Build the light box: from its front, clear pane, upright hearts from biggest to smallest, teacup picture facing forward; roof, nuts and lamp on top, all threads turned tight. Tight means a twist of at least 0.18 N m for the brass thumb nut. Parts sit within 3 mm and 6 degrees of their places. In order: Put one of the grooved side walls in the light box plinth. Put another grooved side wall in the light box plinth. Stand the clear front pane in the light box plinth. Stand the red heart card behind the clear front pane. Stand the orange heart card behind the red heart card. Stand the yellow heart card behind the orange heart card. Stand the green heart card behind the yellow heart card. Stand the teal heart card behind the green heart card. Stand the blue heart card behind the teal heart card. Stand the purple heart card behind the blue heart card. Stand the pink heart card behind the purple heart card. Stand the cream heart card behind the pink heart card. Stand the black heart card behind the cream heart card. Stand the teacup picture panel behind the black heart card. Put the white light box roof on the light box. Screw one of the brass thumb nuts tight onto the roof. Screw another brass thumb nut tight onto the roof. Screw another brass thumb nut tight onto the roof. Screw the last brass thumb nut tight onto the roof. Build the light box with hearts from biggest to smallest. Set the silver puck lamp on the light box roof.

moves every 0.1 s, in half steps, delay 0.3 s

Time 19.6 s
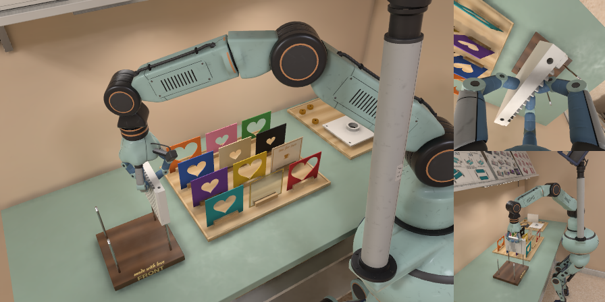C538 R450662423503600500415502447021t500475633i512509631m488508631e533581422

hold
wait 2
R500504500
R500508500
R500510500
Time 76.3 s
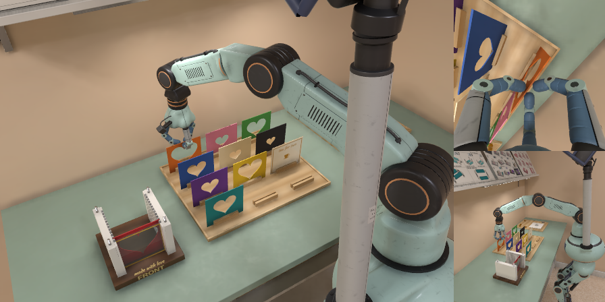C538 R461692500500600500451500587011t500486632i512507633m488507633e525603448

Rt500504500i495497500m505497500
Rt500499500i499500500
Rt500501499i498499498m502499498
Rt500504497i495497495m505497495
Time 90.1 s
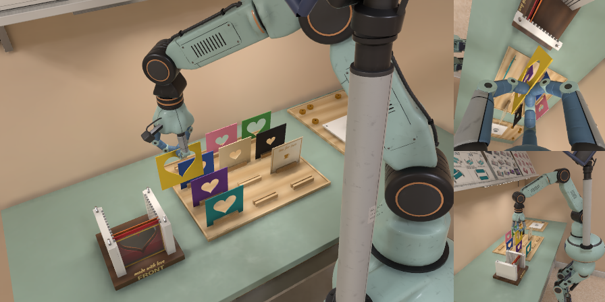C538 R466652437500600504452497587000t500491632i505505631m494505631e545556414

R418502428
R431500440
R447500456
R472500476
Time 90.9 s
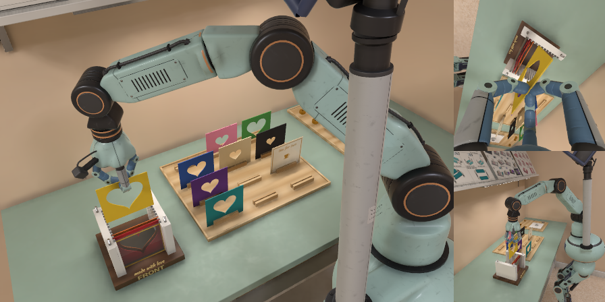C538 R438653413498600505452495587000t500491632i505505631m494505631e523571404

hold
hold
R497520497504500492500
R493538494505500485500
R493538494
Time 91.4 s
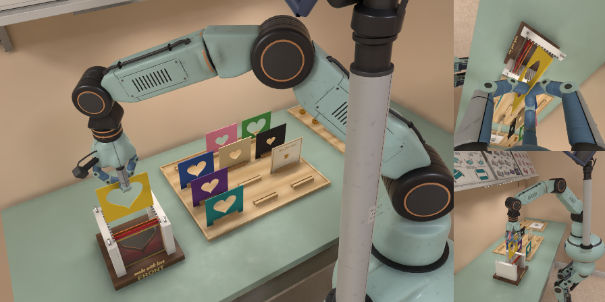C538 R438653413498600505452495587000t500491632i505505631m494505631e523571404

R497524499503500497500
R503514501
R500510500
R495508498
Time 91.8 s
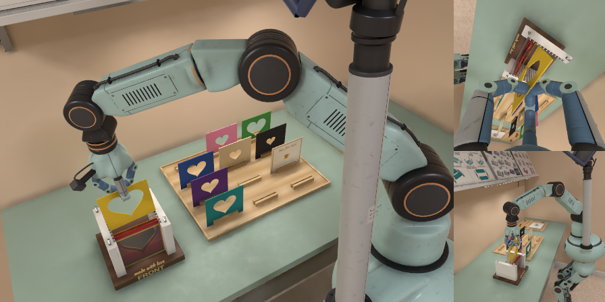C538 R437660412505600508451496587000t500491632i505505631m494505631e518577403

R495508498
R497510497
R500514500
R505524502497500503500
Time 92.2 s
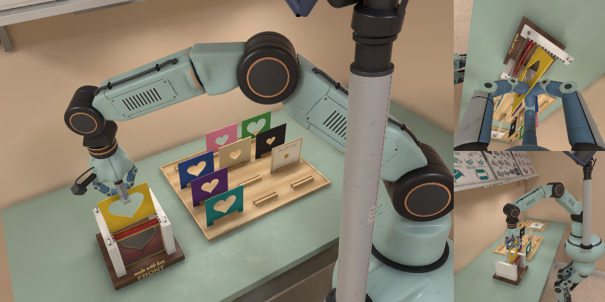C538 R437662412505600508451495587000t500491632i505505631m494505631e517578403

R508534505495500508500
R508548505495500508500
R508560504496500508500
R504566500
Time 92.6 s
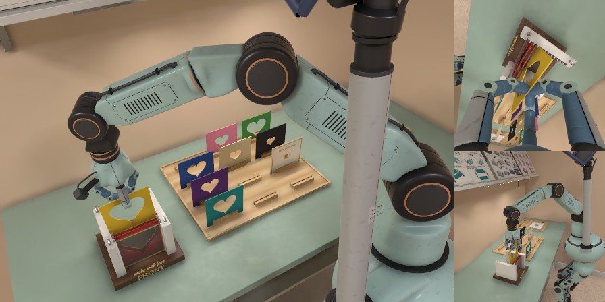C538 R437666412503600507452496587000t500491632i505505631m494505631e517578403

R502562499
R500548500
R500532500
R500518500
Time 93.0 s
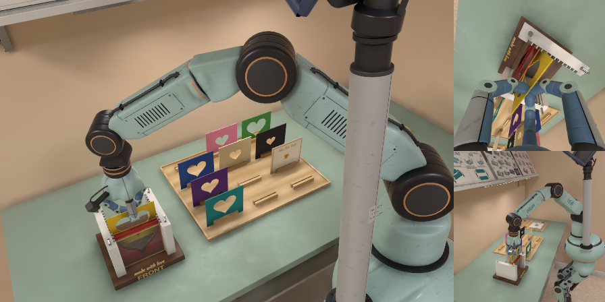C538 R438679413499600505452495587000t500491632i505505631m494505631e517578405

R500512500i492493493
hold
hold
hold
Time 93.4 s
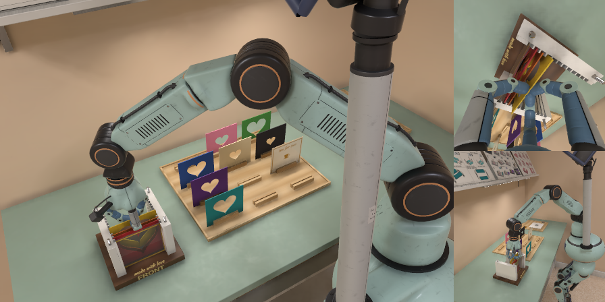C538 R438685413499600505452495587000t500491632i505505631m494505631e515582405

Rt500504498i496496497m504497497
R500494500t500500499i499500500m501500500
R503474501t500498500i502501500m498501500
R507452506t500496500i504502500m496502500
R520438527t500489501i510505500m491505500
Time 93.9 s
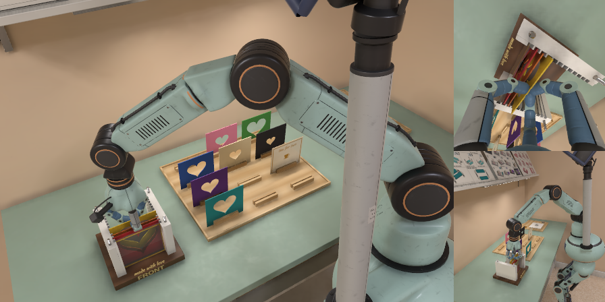C538 R438685413499600505452495587001t500491632i505505632m493505631e515582405

R534438551t500483501i514507500m487507501
R550452571t500488501
R559472585497500499500t500494500i508504501
R563490590m496501501
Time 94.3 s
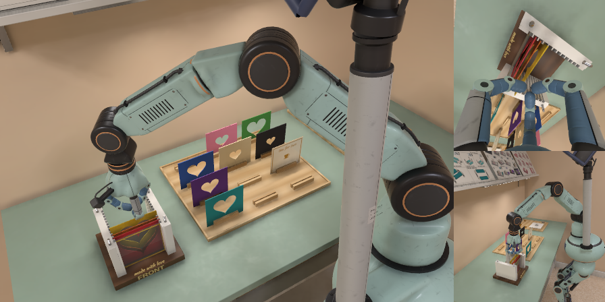C538 R442674418498600505452495587019t500480633i513509632m486509631e521574408

R562504592
R564512592i501500500m499500500
R564514592
R564514592499500498500
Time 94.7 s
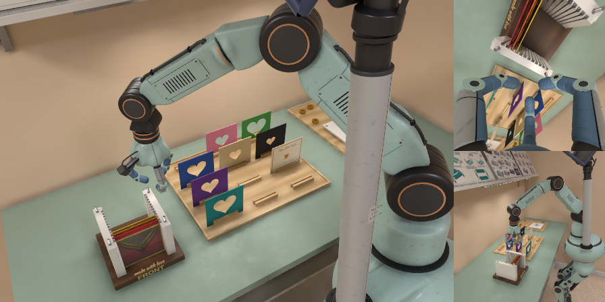C538 R455670437498600503452496587034t500474633i521513633m479512633e531568416

R564514592
R564512592
R563512590
R563512590
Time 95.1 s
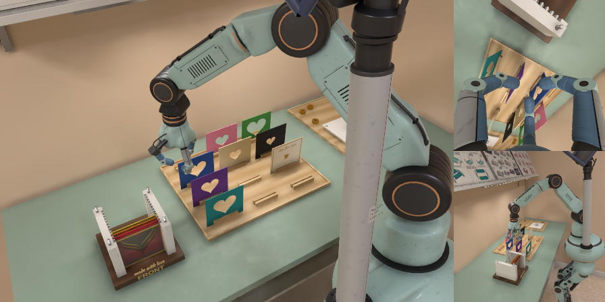C538 R468673454499600502452497587035t500474633i521513633m478512632e535566422

R565512589499500498500
R563512590
R564512592
R563512590500498500500
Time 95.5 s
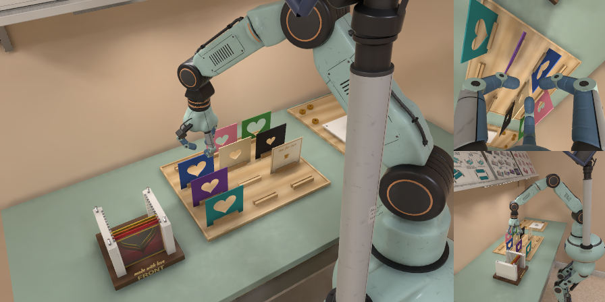C538 R483676476499600502452498587035t500474633i521513633m478513632e543566433

R566512591
R566512591499500498500
R563512590
R561512588
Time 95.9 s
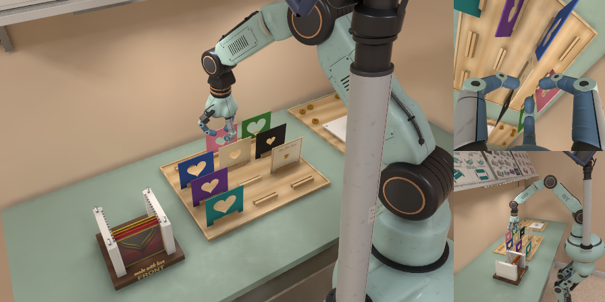C538 R495678493499600501451499587035t500474633i521513633m478513632e546568440

R563512590
R565512589
R562512586
R551510573500500500500
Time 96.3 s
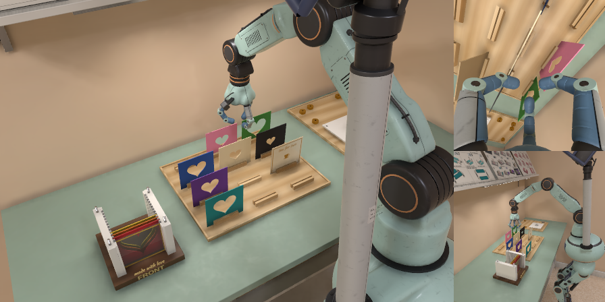C538 R509681513499600500451500587035t500474633i521513633m478513632e551574450

R539506554
R521502528
hold
hold
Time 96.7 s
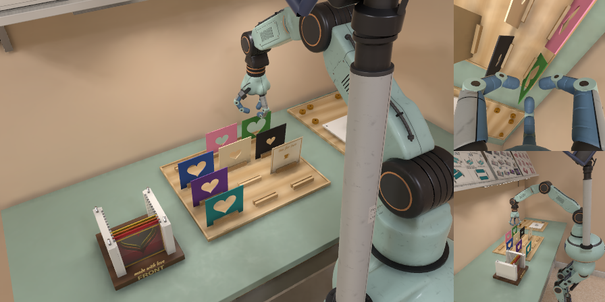C538 R521683530499600499451500587035t500474633i521513633m478513632e556582460

hold
hold
hold
hold
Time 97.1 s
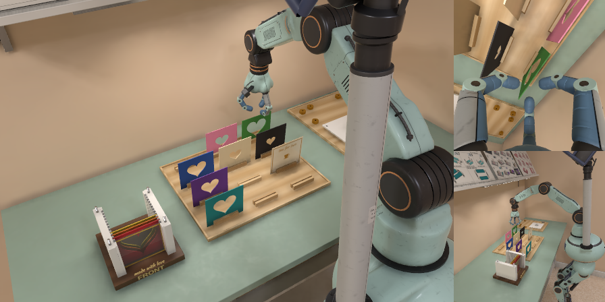C538 R523683533499600500451500587035t500474633i521513633m478513632e557584462

R495514508t500506500i496497500m504498500
R490528514499500498500
R492534512i496497500m504498500
R496528506t500504500i497498500m504498500
R498526501t500501499i497499499m503498499
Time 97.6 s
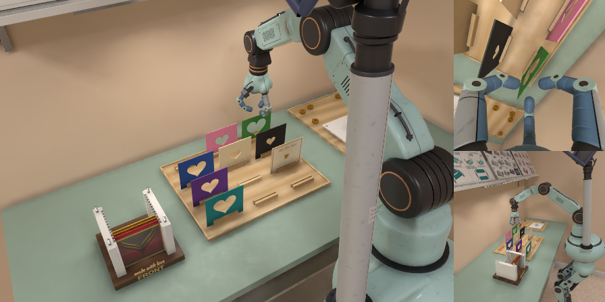C538 R522685534500600500451500587031t500477633i520512633m480512633e556585462

R499524498t500502500i498499500m502499500
R500514500t500501498i496498498m504498498
R500504500t500499500i500500501m500500501
Rt500500501
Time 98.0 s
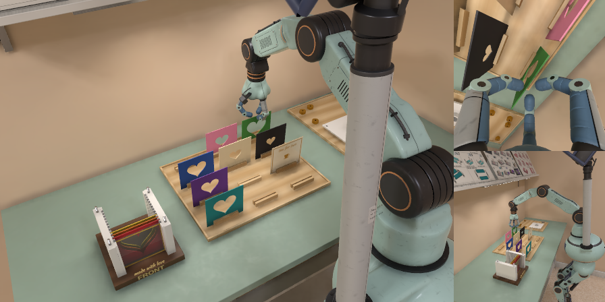C538 R521691535500600500451501587022t500481632i516509632m484510632e555590465

Rt500500501i501501501
Rt500504500i496498500m504497500
Rt500505500
Rt500505500i496497500
Rt500504500i496497500m505497500
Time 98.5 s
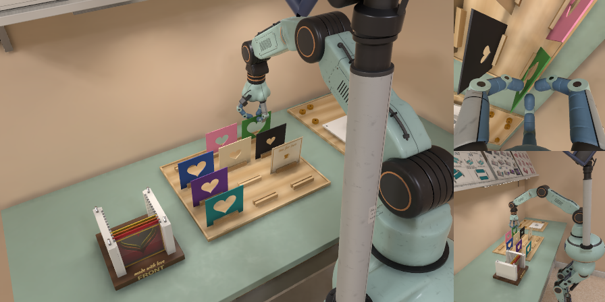C538 R521693535500600500451500587019t500482633i515509633m485509633e555591465

Rt500504500i496497500m504498500
Rt500504500i495497500m504498500
Rt500504500i495498500m505498500
Rt500499500i495497500m501500500
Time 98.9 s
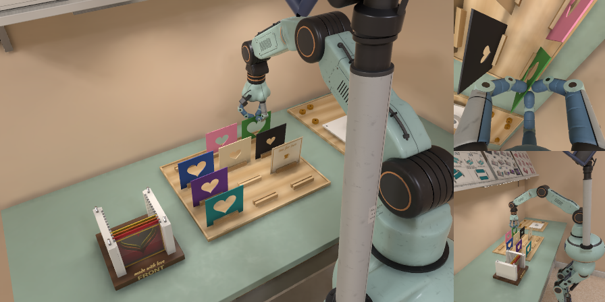C538 R521693535500600500451500587008t500487633i511506633m490506633e555591465

Rt500502499i498498498m502498498
Rt500505496i494496494m505496494
Rt500509494i491494490m510494491
Ri490494491
